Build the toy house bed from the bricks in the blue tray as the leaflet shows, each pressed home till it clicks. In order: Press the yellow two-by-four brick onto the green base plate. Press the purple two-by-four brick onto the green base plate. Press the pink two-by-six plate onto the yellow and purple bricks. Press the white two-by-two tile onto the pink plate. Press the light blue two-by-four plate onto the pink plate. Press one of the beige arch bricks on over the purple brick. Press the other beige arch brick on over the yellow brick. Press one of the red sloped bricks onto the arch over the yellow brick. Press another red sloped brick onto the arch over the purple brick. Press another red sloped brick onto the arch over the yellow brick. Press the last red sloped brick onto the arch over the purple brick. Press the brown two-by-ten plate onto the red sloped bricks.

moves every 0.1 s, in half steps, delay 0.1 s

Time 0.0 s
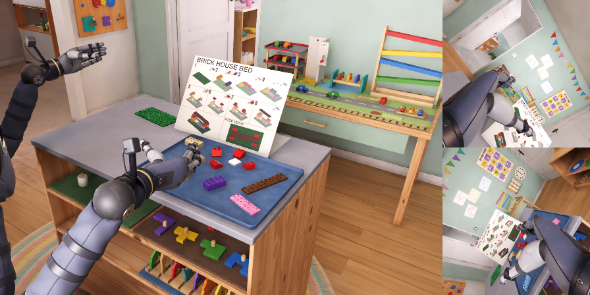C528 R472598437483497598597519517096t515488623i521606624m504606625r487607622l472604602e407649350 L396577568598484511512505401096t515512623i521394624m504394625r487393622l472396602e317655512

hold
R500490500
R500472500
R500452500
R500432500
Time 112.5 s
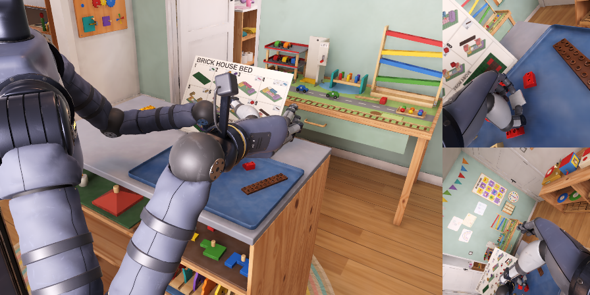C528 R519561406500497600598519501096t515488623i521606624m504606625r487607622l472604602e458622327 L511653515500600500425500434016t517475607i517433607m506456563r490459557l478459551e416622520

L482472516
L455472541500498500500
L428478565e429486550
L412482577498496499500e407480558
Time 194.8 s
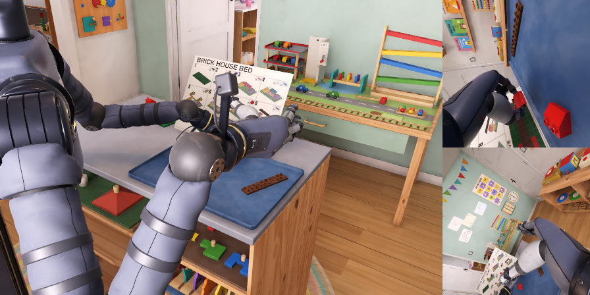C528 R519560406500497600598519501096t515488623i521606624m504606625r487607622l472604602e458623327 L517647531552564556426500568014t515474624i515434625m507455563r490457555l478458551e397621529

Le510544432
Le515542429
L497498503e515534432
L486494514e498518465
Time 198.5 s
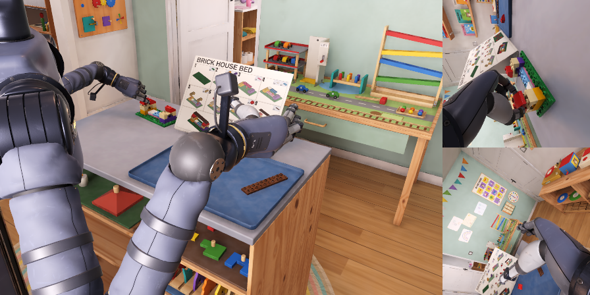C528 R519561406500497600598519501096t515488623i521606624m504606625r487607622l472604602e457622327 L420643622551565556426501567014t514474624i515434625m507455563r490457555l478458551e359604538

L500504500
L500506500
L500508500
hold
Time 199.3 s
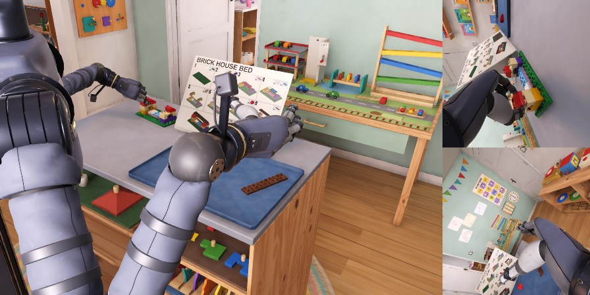C528 R519560406500497600598519501096t515488623i521606624m504606625r487607622l472604602e457622327 L420644622551564557425501567014t512474624i515433625m507455563r490457555l478458551e359605538

L500526500t505477493i504524492
L500522500
hold
L500516500
L500510500t507477493
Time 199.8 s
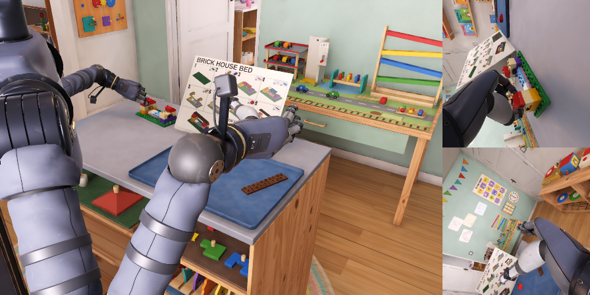C528 R519560406500497600598519501096t515488623i521606624m504606625r487607622l472604602e457622327 L420645622552564557425501566014t511474623i515433625m507455563r490457555l478458551e360605538

L500506500
L500502500
L500502500
hold
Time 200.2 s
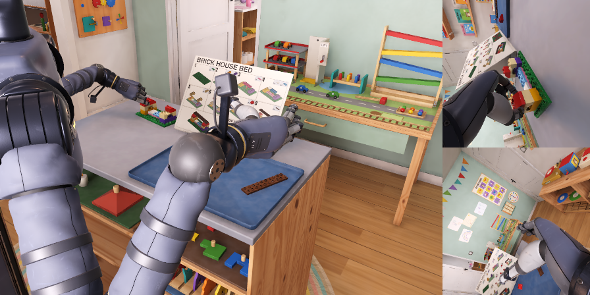C528 R519561406500497600598519501096t515488623i521606624m504606625r487607622l472604602e457623327 L420645622551565556425501567014t513474624i515433625m507455563r490457555l478458551e359605538

hold
L500500500t503488497i502512497
Lt499500500i500500501
L500498500t500501500i500499500
L500492500t500503500i500498500
L502478501t500503500i500497499
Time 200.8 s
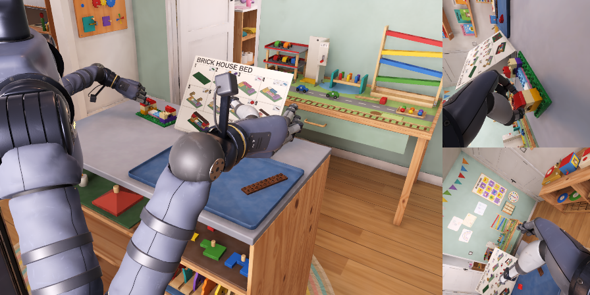C528 R519560406500497600598519501096t515488623i521606624m504606625r487607622l472604602e457622327 L420644622551565556426501567017t513476624i515431626m507455563r490457555l478458551e359605538

L502464501497500503500t500508500i500492499m500501503r500501502l500501501e485480508
L499462507486500514500t501506500m500500506r500504504l501502505
L498466514472502524500t502504500m500501507r500501505l501501504
L497478516472500524500m500500506r500501503l501502504
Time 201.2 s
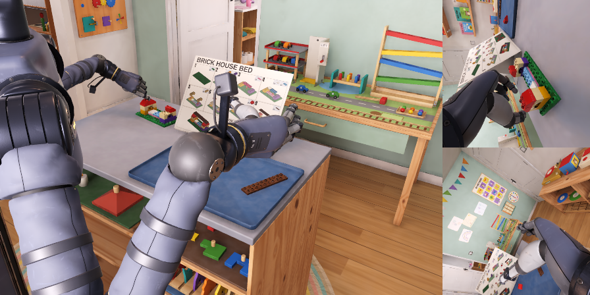C528 R519560406500497600598519501096t515488623i521606624m504606625r487607622l472604602e458623327 L420638623547572551426501567027t513482624i515424625m507456568r490459558l478460553e358600541

L495492512479500519500m500500505r500499505l500501504
L496498507483500517500i501501501l500501504
L497494510484500516500l500499503
L497496510484500516500i500501500r500500502l501500502
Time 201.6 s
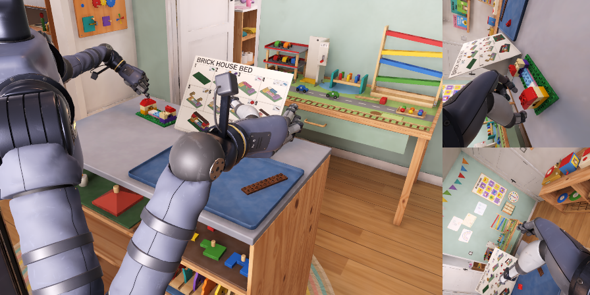C528 R519560406500497600598519501096t515488623i521606624m504606625r487607622l472604602e458623327 L418636625535586538426501567028t514483624i515423625m507456573r490459564l478461558e367589550

L497498513486498514500
L498500512490498512500
L500496503492500509500r500501501e570444522
L501494498493502505500
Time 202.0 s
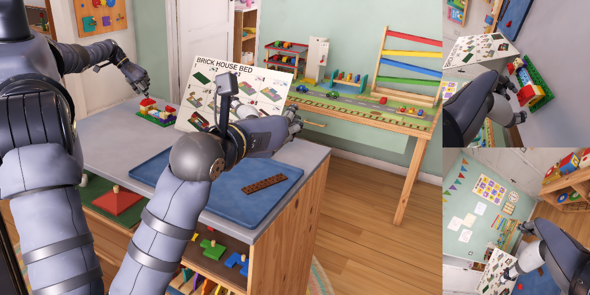C528 R519560406500497600598519501096t515488623i521606624m504606625r487607622l472604602e457622327 L417636627525592529425500566028t515483624i515424625m507456574r490459565l479461560e384577556

Re503500497 Le517482504
Re496496499 L500498500
Le498490499
hold
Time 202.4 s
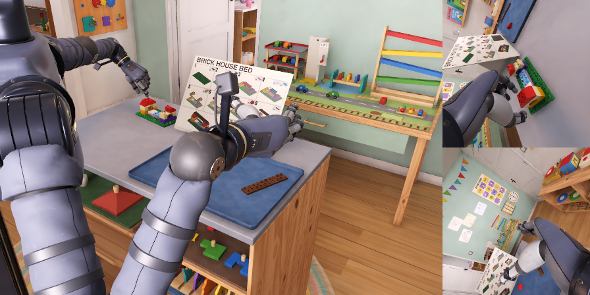C528 R519560406500497600598519501096t515488623i521606624m504606625r487607622l472604602e458623326 L418635626525593527426501567028t514483624i515424625m507456574r490460566l479461560e387575557

hold
hold
hold
hold
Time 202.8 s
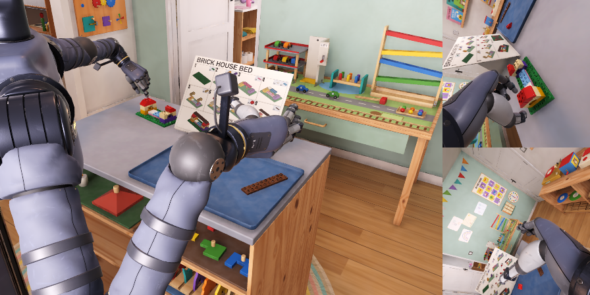C528 R519561406500497600598519501096t515488623i521606624m504606625r487607622l472604602e458622327 L418636626525593527426501567028t515483624i515424625m507456574r490460566l479461560e387575557

hold
L499500502497492503500e471524491
L497500500496484505500
L497500497495480503500
L496496499492474504500
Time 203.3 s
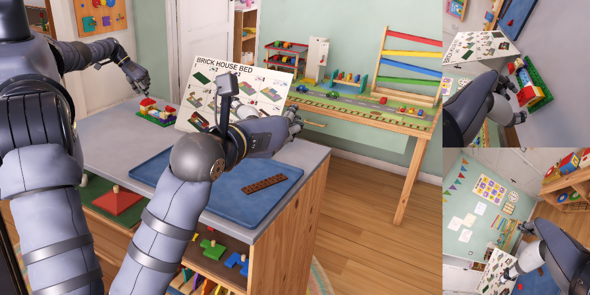C528 R519561406500497600598519501096t515488623i521606624m504606625r487607622l472604602e458622326 L417636626521594527422500562028t515483624i515424625m507456574r490460566l479461560e381580555

L493496499486458507500
L490496499481446510500
L490496499478440508500
L490500502481444505500
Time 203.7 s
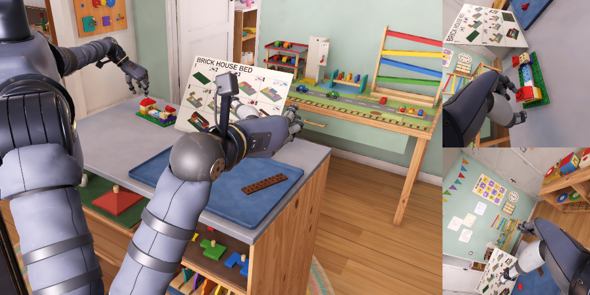C528 R519561406500497600598519501096t515488623i521606624m504606625r487607622l472604602e458622326 L415635626508597522407500536028t515483624i515424625m507456574r490460566l479461560e370583553

L492514501485458503500
L494522500489474501500
L497524500494488500500
L500524500
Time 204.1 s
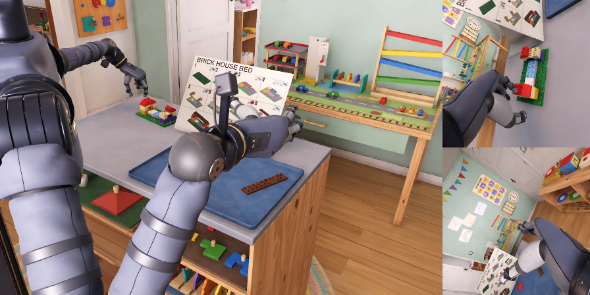C528 R519560406500497600598519501096t515488623i521606624m504606625r487607622l472604602e458622326 L413638626500599511400500505028t515483624i515424625m507456574r490460566l479461560e364584551

L498526499
L498530499i500498501
hold
L497526500i501497501
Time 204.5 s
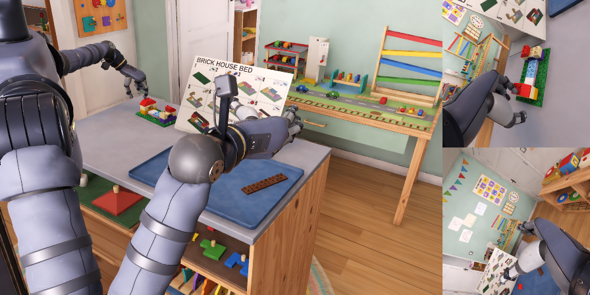C528 R519560405500497600598519501096t515488623i521606624m504606625r487607622l472604602e458622327 L413639626502599511400502503027t515483624i514426624m507456574r490460566l479461560e365585551

L497522500i501496502
L497516500i501495502
L497510500
L498508499i501495501
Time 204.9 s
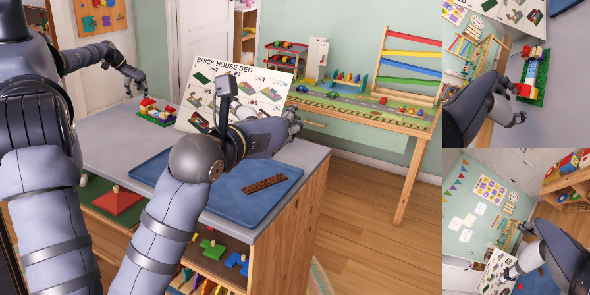C528 R519561406500497600598519501096t515488623i521606624m504606625r487607622l472604602e458623327 L413638626502599511400502503027t514483624i515426625m507456574r490460566l479461560e365585551

L500504497i501495500
L500498497
L501488498
L500474500i499500500
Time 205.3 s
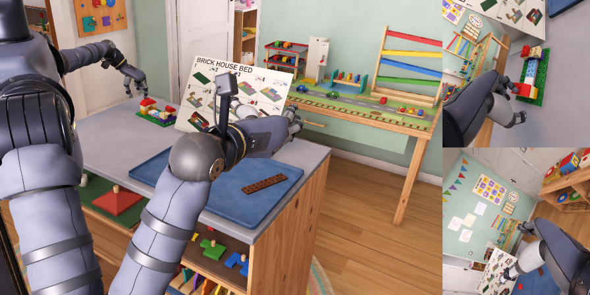C528 R519560406500497600598519501096t515488623i521606624m504606625r487607622l472604602e458623326 L413638625501599510400500503029t515483624i516421626m507456574r490460566l479461560e364585551

L500464500i499503500
L498466499
L500482500
hold
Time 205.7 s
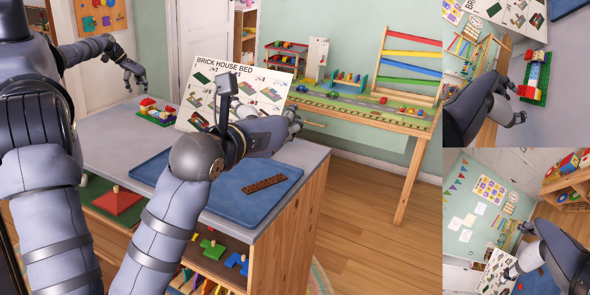C528 R519560406500497600598519501096t515488623i521606624m504606625r487607622l472604602e458622326 L413632625500599510400500503028t514483624i515423626m507456574r490460566l479461560e362582551

L500500500
hold
hold
L505482494503500500500t501501500i500499499
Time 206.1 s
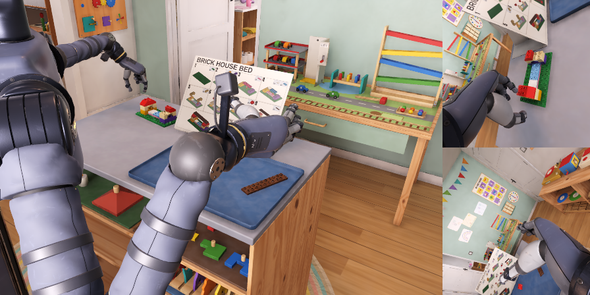C528 R519560406500497600598519501096t515488623i521606624m504606625r487607622l472604602e458622326 L413631626500599510400500503028t514483624i515423626m507456574r490460566l479461560e362581551

L514468486
L532476464507500501500e467512483
L549492445513500500500e462540471
L559500429517500499500e460544467
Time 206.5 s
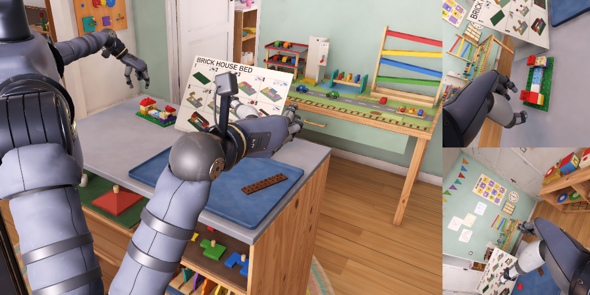C528 R519560406500497600598519501096t515488623i521606624m504606625r487607622l472604602e458622327 L417626622500599514400499503029t515484624i515422625m507456574r490460566l479461560e358581550

L572502417520500498500
L581506406520500498500
L585508404520500498500
L585510404523502498500
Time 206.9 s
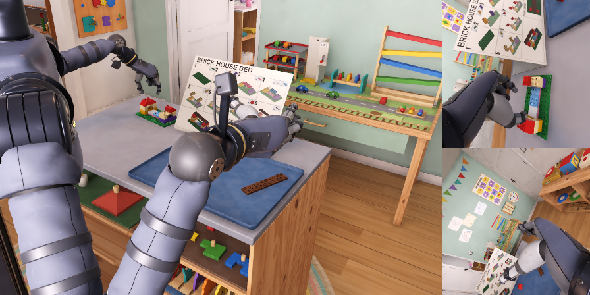C528 R519560406500497600598519501096t515488623i521606624m504606625r487607622l472604602e457622327 L432627605500596528400499503029t515484624i515422625m507456574r490460566l479461560e350590543

L584514403523502498500
L584516403520500498500
L584518406520500498500
L583522408521500497500e552546500
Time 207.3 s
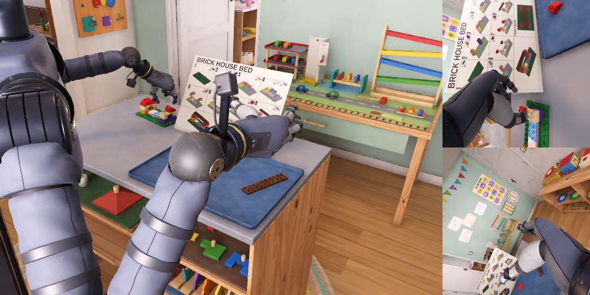C528 R519560406500497600598519501096t515488623i521606624m504606625r487607622l472604602e457622327 L450630584500590543400499503030t515484624i515422625m507456574r490460566l479461560e351593542

L583524408523500498500e567574486
L584526406523502498500e580586473
L584526406523502498500e587586461
L583526408521500500500
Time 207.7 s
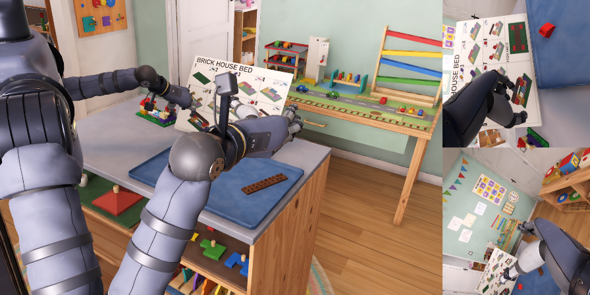C528 R519560406500497600598519501096t515488623i521606624m504606625r487607622l472604602e458622327 L469635564501582558400500503030t515484624i515422625m507456574r490460566l479461560e366607539

L581528409521500500500
L580530411520500498500
L576528415520500498500
L566522427520502498500
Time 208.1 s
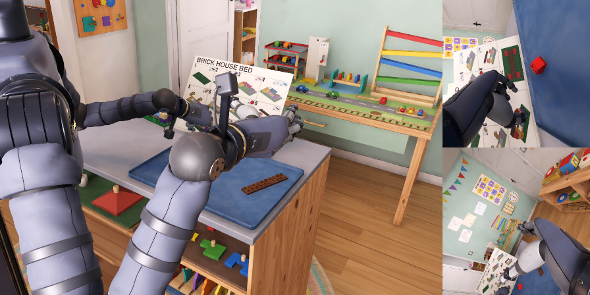C528 R519560406500497600598519501096t515488623i521606624m504606625r487607622l472604602e458622327 L487641545502572569400500503030t515484624i515422625m507456574r490460566l479461560e386623528

L546516448514502499500
L526510469
L510504488503500500500
hold
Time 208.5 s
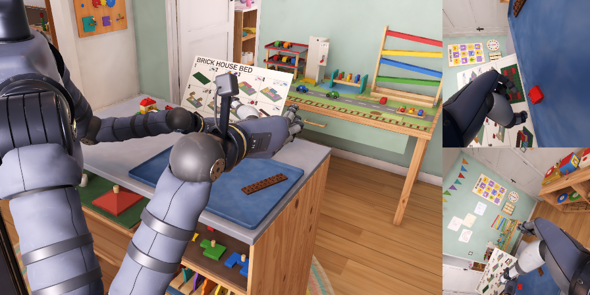C528 R519561406500497600598519501096t515488623i521606624m504606625r487607622l472604602e458622327 L498644532502564577400500503030t515484624i515422625m507456574r490460566l479461560e398629518

hold
hold
L499522502498500499500
L497544503
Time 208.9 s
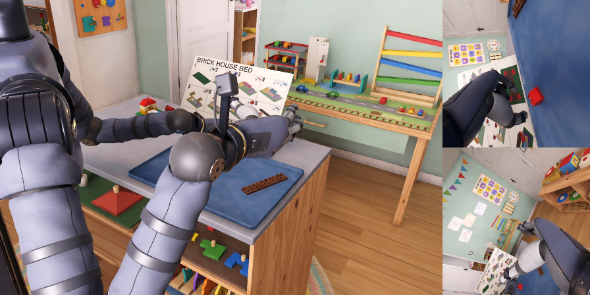C528 R519561406500497600598519501096t515488623i521606624m504606625r487607622l472604602e457622327 L498644532503564577400500503030t515484624i515422625m507456574r490460566l479461560e398629518

L497550500
L499542502
L500526500
hold
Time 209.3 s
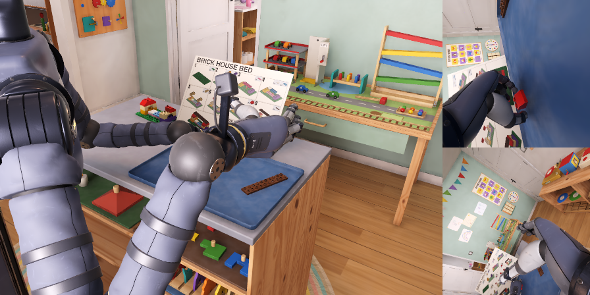C528 R519561406500497600598519501096t515488623i521606624m504606625r487607622l472604602e457622327 L498654533502564577400500503030t515484624i515422625m507456574r490460566l479461560e396630516

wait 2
Lt500492500i500508500
Lt500489500i500512500
Lt500489500i500511500
Lt500491500i501511500
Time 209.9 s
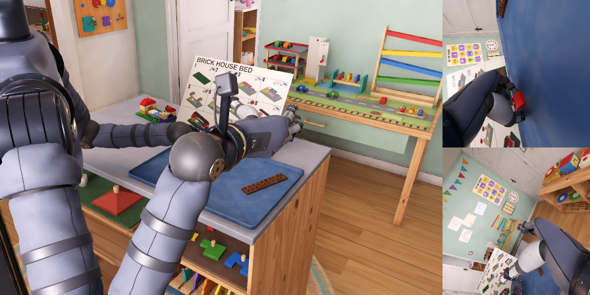C528 R519560406500497600598519501096t515488623i521606624m504606625r487607622l472604602e457622327 L498655533503564577400500503020t515478624i515429625m507456574r490460566l479461560e396630516

Lt500499500i501503500
Lt501490497i502512496m500500498r500500498l500499498
Lt502481494i503520493m500500497r500500497l501500497
Lt502477492i503521492r500500497
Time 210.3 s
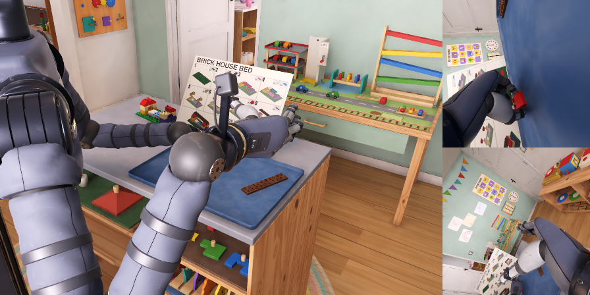C528 R519560406500497600598519501096t515488623i521606624m504606625r487607622l472604602e457622327 L498655533503564577400500503016t515476624i516433625m507456573r490460566l479461559e396630516

L500492500t502476493i503522493m500500497r500500497l501500497
L500478500m500500497r500500497
L500468500m500500497r500500497l500500497
L500466500m500500497r500500497l500500498
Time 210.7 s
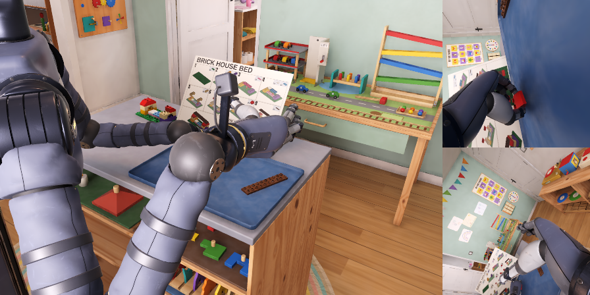C528 R519560406500497600598519501096t515488623i521606624m504606625r487607622l472604602e457622327 L498653533503564577400500503014t515474624i516434625m507456569r490460562l479461556e396630516

L499474502
Li503523492m500500497r500499497l500499498
L500498500
Lm500500497
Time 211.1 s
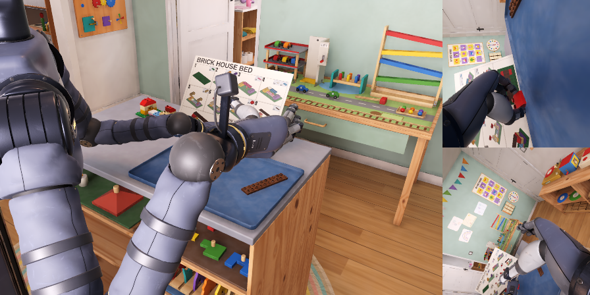C528 R519560406500497600598519501096t515488623i521606624m504606625r487607622l472604602e457622327 L498647533503564577400500503014t515474624i516434625m507456566r490460559l479461553e397629517

hold
Lm500499498r499499499l500499499e498506490
L500498500e495520462
Le496532436
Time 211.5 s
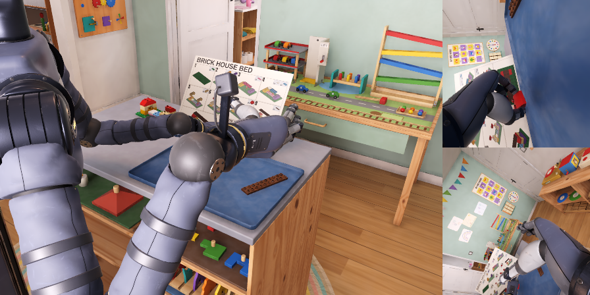C528 R519560406500497600598519501096t515488623i521606624m504606625r487607622l472604602e457622327 L498647533503564577400500503014t515474624i515434625m507456563r490459557l479460552e397630516

Lr500498499l500499499e498534425
L498500499500500500500e502530423
Le504524420
L500500500e508520418
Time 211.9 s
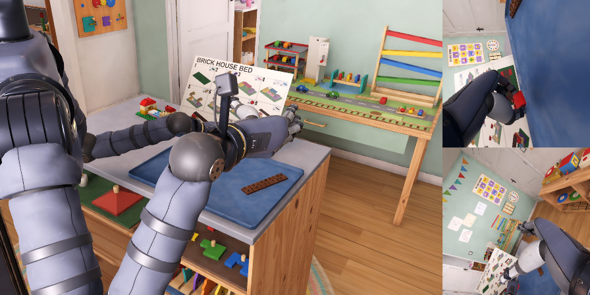C528 R519561406500497600598519501096t515488623i521606624m504606625r487607622l472604602e457622327 L498647533503565576400500503015t515474624i515434625m507455562r490457556l478458551e397637501

Le514514418
L500500500e514510421
L490496512500504500500e496504473
L477490528500508500500e468498541
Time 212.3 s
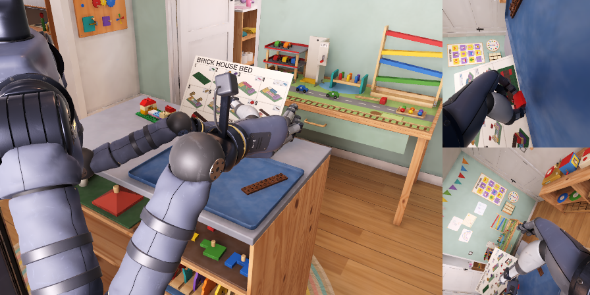C528 R519561406500497600598519501096t515488623i521606624m504606625r487607622l472604602e457622327 L498647533503565576400500503015t515474624i515434625m507455562r490457556l478458551e400640483

L455482554500516500500e436490595
L436476577500522500500e413480613
L423472592500526500500
L418470595500530500500
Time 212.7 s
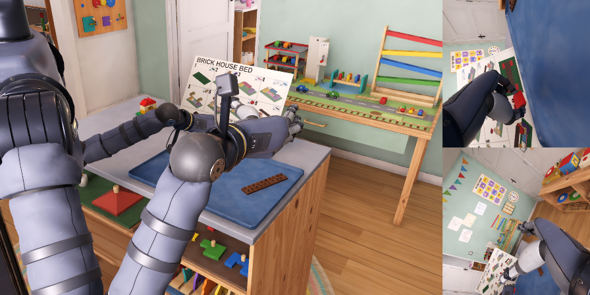C528 R519561406500497600598519501096t515488623i521606624m504606625r487607622l472604602e457622327 L489644544511564576401500514015t515474624i515434625m507455562r490457556l478458551e387638499

L416470597498530499500
L417474600497530500500e381400601
L420480595499528502500e398396579
L427484587500526500500e412390565
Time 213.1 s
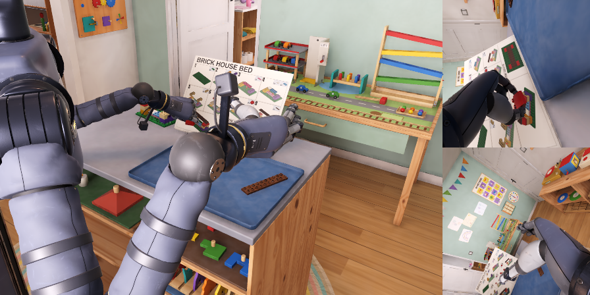C528 R519560406499497600598519501096t515488623i521606624m504606625r487607622l472604602e457622327 L472638565528565571407500536015t515474624i515434625m507455562r490457556l478458551e361621523

L431488583498524499500e428388557
L435492581497524500500e455424532
L438496581499522502500e481472507
L435508581500524500500e500504497
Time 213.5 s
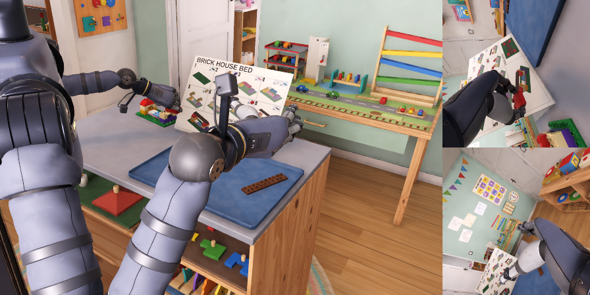C528 R519560406500497600598519501096t515488623i521606624m504606625r487607622l472604602e458622327 L456635583541565564416500554015t515474624i515434625m507455562r490457556l478458551e346600535

L433522580500524500500
L455532556500518497500
L481538526500510500500
L495530506
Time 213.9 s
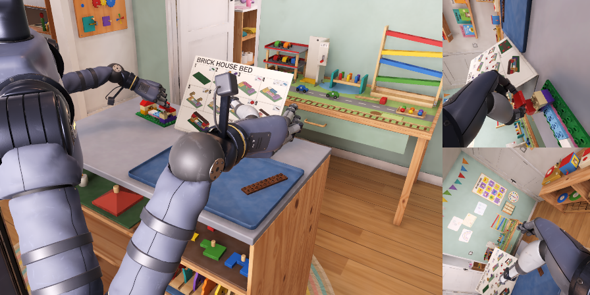C528 R519560406500497600598519501096t515488623i521606624m504606625r487607622l472604602e458622326 L444639599551565556425501566015t515474624i515434625m507455562r490457556l478458551e348603534

hold
hold
hold
L500502503
